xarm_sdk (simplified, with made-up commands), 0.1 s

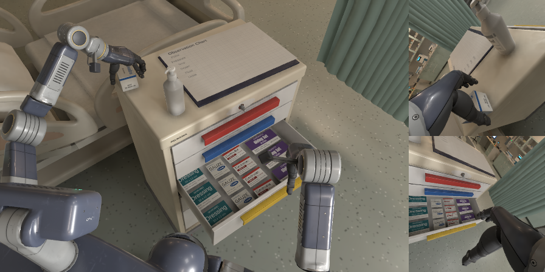R 388 -448 453, 0 0 -100, 100 0 0, 96, tips 15 -12 123, 21 106 124, 4 106 125, -13 107 122, -28 104 102. L 655 115 479, 14 8 -99, -55 83 -1, 88, tips 15 6 124, 20 -95 127, 4 -99 125, -12 -100 122, -28 -99 105. Camera -81 -311 1165, 61 13 -78, 19 -98 -2
right.set_servo_cartesian([388.3, -447.9, 453.3, -179.9, -0.2, 90.0])
right.set_gripper_position(850)
right.move_thumb(14.9, -12.0, 123.1)
right.move_index(21.1, 105.6, 124.2)
right.move_middle(3.9, 106.3, 125.3)
right.move_ring(-12.6, 106.7, 121.6)
right.move_little(-28.2, 104.4, 102.2)
left.set_servo_cartesian([654.5, 115.2, 479.4, -179.4, 9.1, -146.3])
left.set_gripper_position(779)
left.move_thumb(15.0, 5.8, 124.4)
left.move_index(20.4, -94.8, 127.3)
left.move_middle(4.1, -99.4, 125.5)
left.move_ring(-12.4, -99.9, 121.6)
left.move_little(-28.1, -99.2, 104.5)

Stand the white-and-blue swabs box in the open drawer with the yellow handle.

right.set_servo_cartesian([388.6, -447.8, 452.9, -179.9, -0.1, 90.0])
left.set_servo_cartesian([674.8, 128.8, 464.8, -179.6, 10.0, -146.3])
left.set_gripper_position(780)
left.move_thumb(14.4, 5.9, 124.4)
left.move_index(20.8, -98.9, 125.1)
left.move_middle(4.1, -98.9, 125.4)
left.move_ring(-12.5, -100.2, 121.6)
